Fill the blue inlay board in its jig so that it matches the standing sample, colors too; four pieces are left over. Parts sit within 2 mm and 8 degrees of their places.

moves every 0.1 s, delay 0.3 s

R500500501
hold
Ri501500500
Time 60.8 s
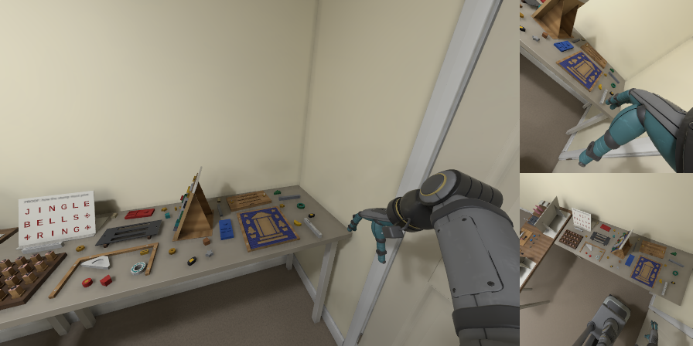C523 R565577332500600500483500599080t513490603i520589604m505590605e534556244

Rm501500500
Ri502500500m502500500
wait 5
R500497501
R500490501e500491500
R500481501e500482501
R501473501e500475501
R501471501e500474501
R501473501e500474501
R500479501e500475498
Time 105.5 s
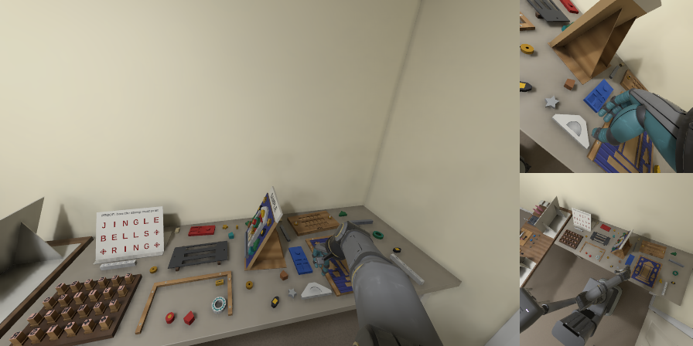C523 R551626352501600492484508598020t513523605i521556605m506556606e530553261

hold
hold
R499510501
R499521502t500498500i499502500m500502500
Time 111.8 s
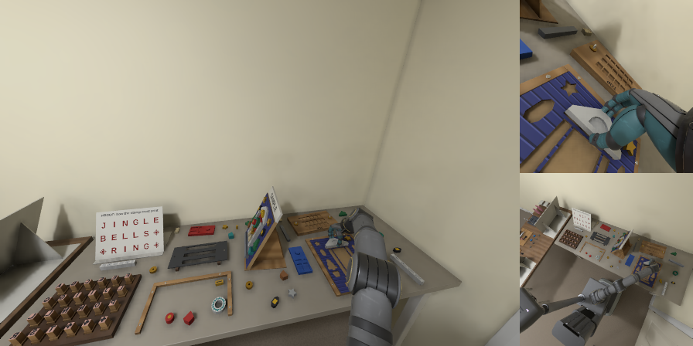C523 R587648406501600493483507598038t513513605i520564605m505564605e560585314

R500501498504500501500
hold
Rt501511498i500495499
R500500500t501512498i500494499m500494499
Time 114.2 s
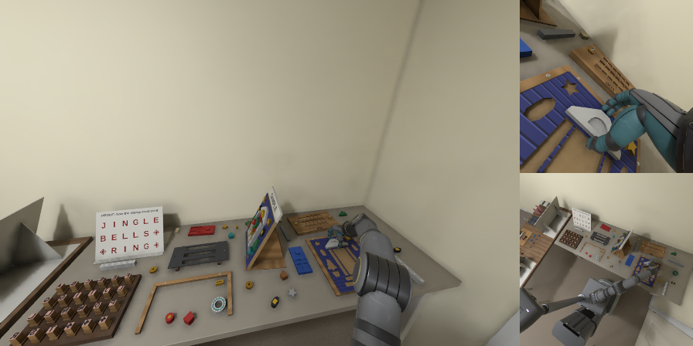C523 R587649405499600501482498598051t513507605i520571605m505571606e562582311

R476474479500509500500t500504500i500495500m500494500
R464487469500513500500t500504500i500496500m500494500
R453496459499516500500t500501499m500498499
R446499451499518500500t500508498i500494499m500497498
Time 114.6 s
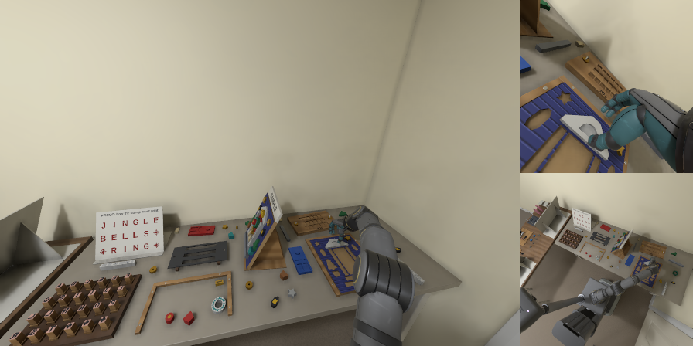C523 R585637403500600502486498599038t513515605i520564606m505567606e557574306

R443500447499519500500t500501500i500499500m500499500
R442500444499518500500t500506499i500497499m500496499
R442500444499518500500t500498501i500502500m500500501
R442500444498518501500
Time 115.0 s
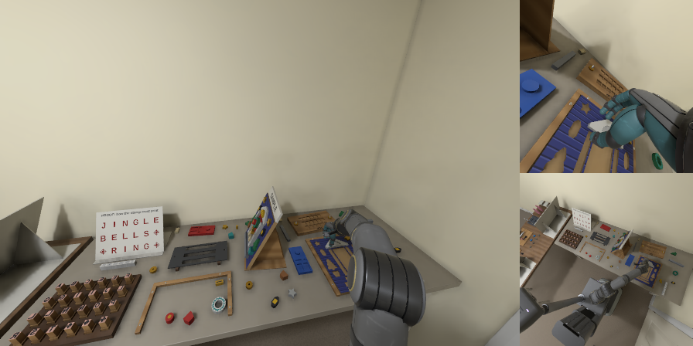C523 R569635389500600502505498600029t513519604i520559605m505562604e543559291

R443501448498519501500m500501501
R444501453498521501500
R449500467499527500500
R454499483500533499500
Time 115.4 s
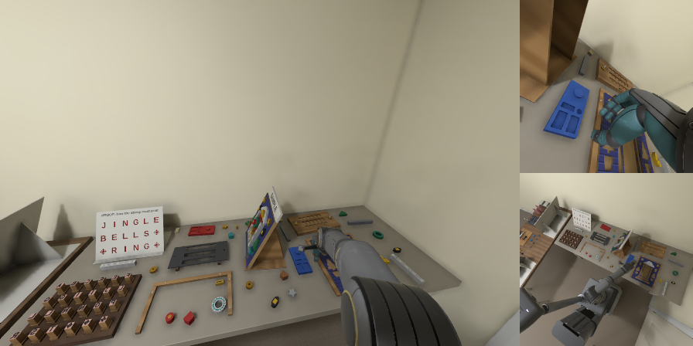C523 R548635369500600501527499596030t513519604i520560605m505561605e535553271

R464499501500535499500
R473500512500532499500
R483507516500525500500
R489514514500518500500
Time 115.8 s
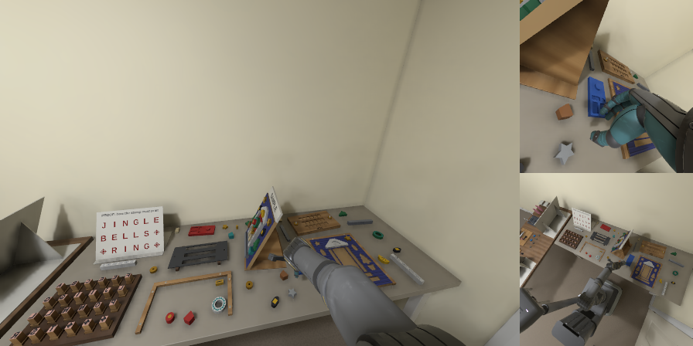C523 R531636358500600500556500583030t513518605i520561605m505561605e533553268

R495515510500511500500
R498509505
hold
hold
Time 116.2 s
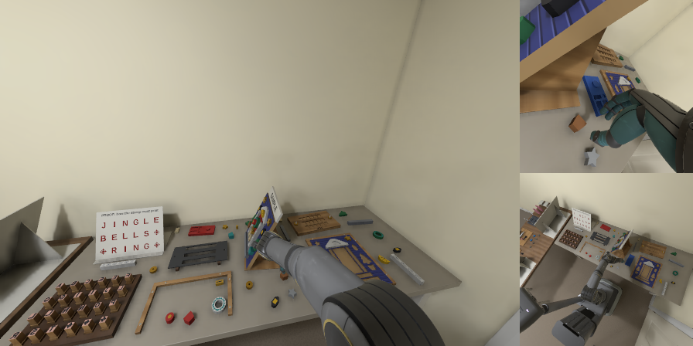C523 R525638363500600500578500563030t513518605i520561605m505561605e530555280

R497508504
R495515508499500500500
R495521508
R497521505
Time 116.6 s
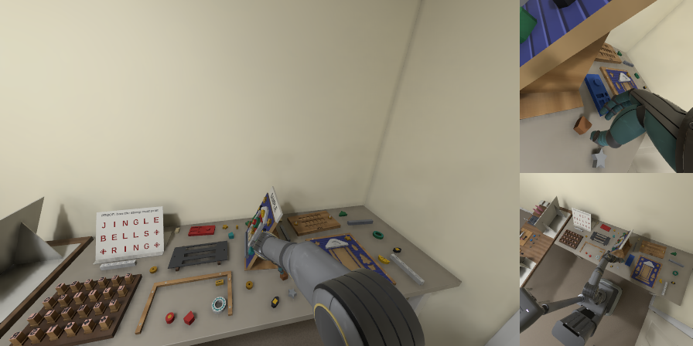C523 R525640363500600500580499560030t513518605i520561605m505561605e530555281

R499518501
R500514500t500503500i500498500m500497500
R501509500t500506500i500496500m500495500
Rm500495500
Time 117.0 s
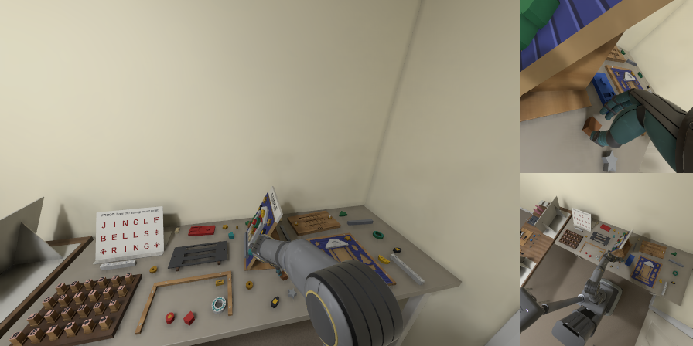C523 R523646365500600499580500560030t513518605i520561605m505561605e528557286

Rt500505500i500496500m500495500
Ri500496500m500496500
Rt500500499i500501500m500499499
Rt500507498i500498499m500497498
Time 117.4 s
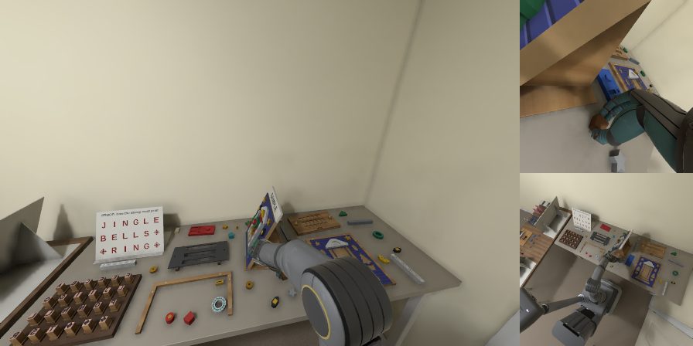C523 R523650365500600500580500560021t513523605i520557605m505557606e528558288

Rt501515495i499495498m500494497
Rt502518494i499492498m500492497
Rm500492497
R500498500t501516495m500491497
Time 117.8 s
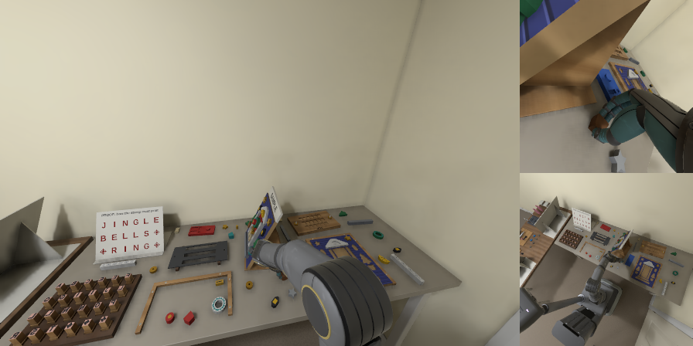C523 R523650365500600500580500560020t513523604i520556605m505555605e528558288

R500487500i499492498
R500473500m499491497
R501463498500496501500
R501462495500491501500
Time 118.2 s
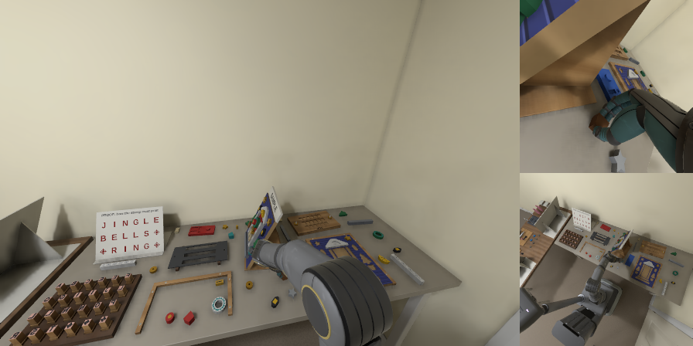C523 R523649365500600500580500560017t513526604i520556605m506555605e528557287

R501473490500484501500
R503485487500477501500
R507495484500470501500
R514499484500466502500
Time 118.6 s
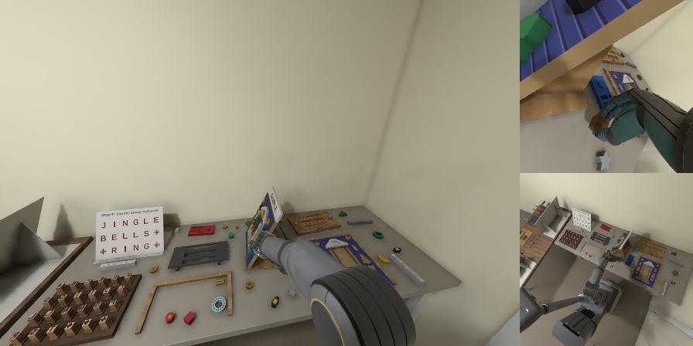C523 R523639365500600500577500564017t513526604i520555605m505555605e530555281

R526500488499465503500
R538500495498467504500
R550499504498471504500
R558499511499476504500
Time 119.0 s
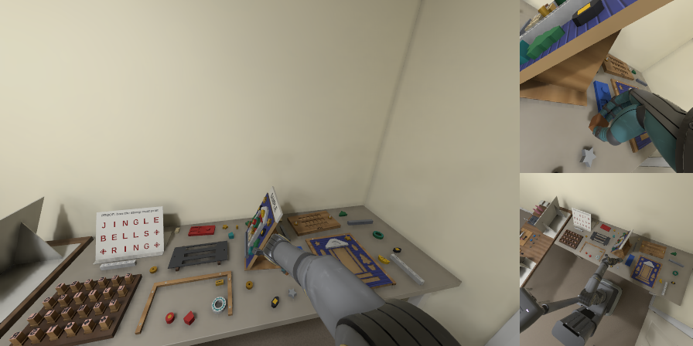C523 R526636359498600499548501588017t513525604i520555605m505555605e534553266

R564500515498480503500
R568500517498481503500
R567500517498481503500
R562499516499481503500
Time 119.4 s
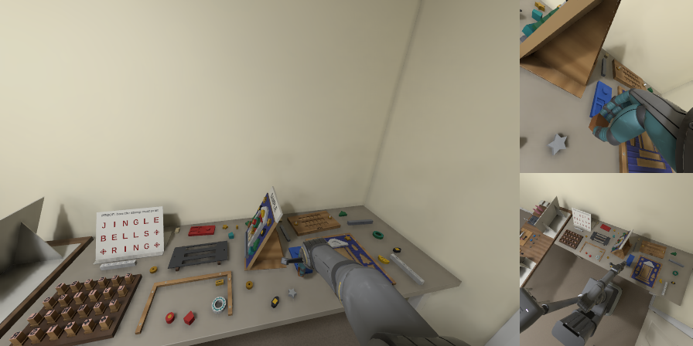C523 R540636359494600496520505598017t513526604i520555605m505555605e537553265

R552499514500482502500
R540499510500486502500
R528502506499490501500
R517507503499494501500
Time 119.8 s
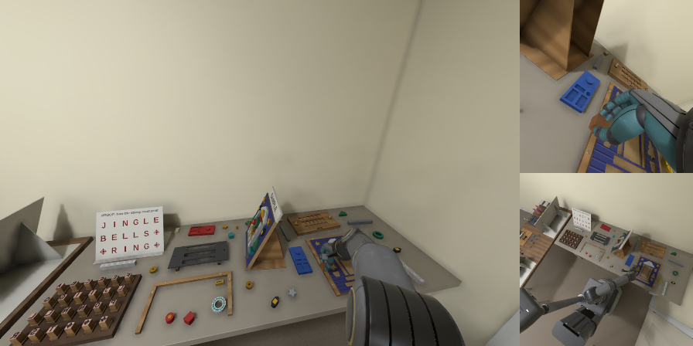C523 R565636365491599491495509599017t513526604i520555605m505555605e538556284

R509514502500496500500
R504520501
R501521501
R500517501
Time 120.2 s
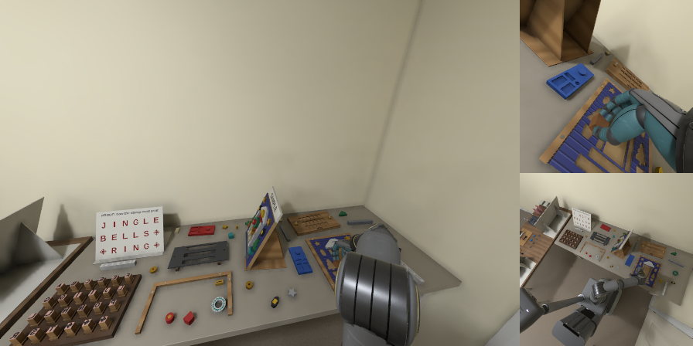C523 R574636367491599489483509598017t513526604i520555605m505555605e540559291

R500511500
R500505500
hold
hold
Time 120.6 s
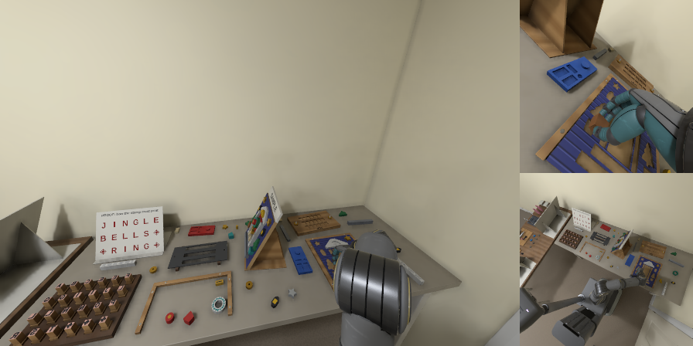C523 R575643367491599489482509598017t513526604i520555605m505555605e541561294

R499502500500497501500
R499504501500495503500
R499506501500495503500
R500506501500497501500
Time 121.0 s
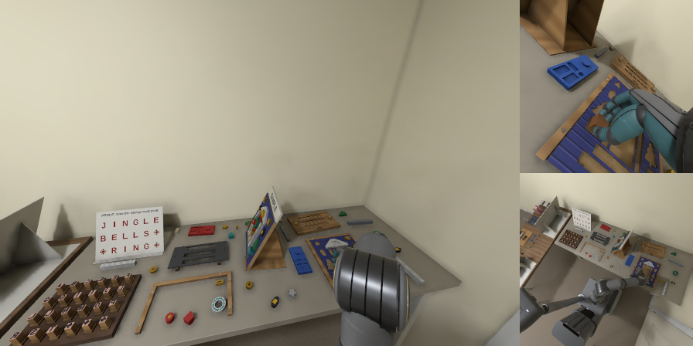C523 R575644367491599489481509598017t513526604i520555605m505555605e541561295

R501504500501499498500
R501502500501500495500
R499501500502500492500
R498500500502499491500
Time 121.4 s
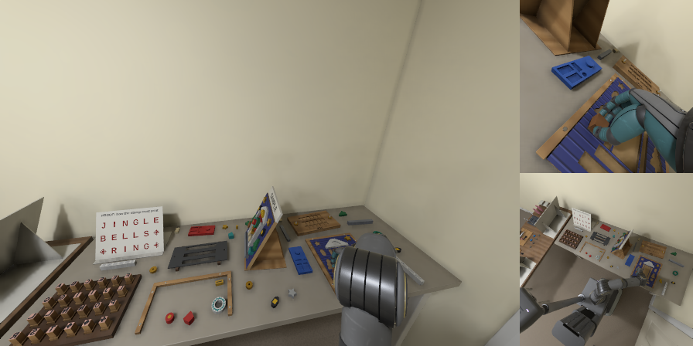C523 R575646367489599489476508597017t513526604i520555605m505555605e542562296

R497500501501499492500
R498500502501500495500
R499501501504500499500t500516495
R500502499507500501500
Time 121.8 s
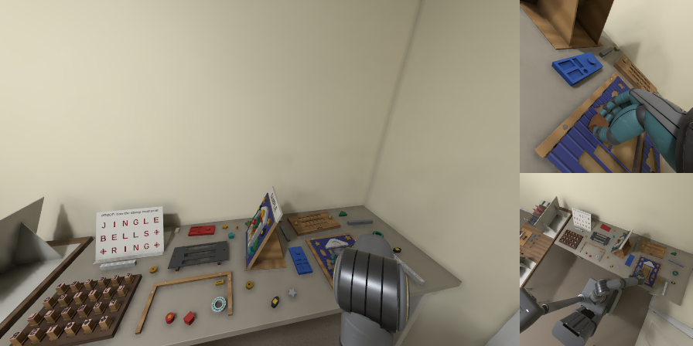C523 R575647367499600491477508597017t513526604i520556605m505555605e541560294

R500503497508500502500
R501502497508500501500
R501502498
hold
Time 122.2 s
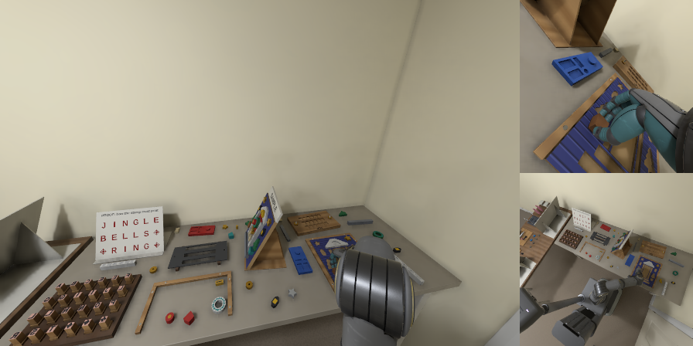C523 R574647367500600497477502597017t513525604i520555605m505554605e541559292

hold
hold
Rt500508498i500496499m500496499
Rt500499500i500499500m500499500
